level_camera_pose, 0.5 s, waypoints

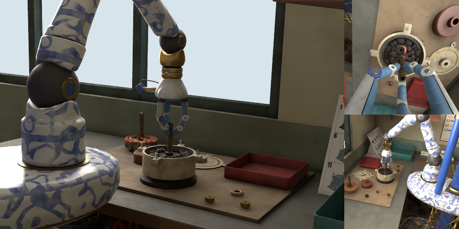R 4 313 1411, 0 100 0, 68 0 74, 8, tips 0 -12 146, 11 6 146, -9 7 146. Base. Camera 473, 1 19 98, 100 -3 0
R501578603500600500568500574008t500500500i500500500m500500500 B500500500

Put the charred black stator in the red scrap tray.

R502562603500600500568500574024t500525484i469483475m529480474
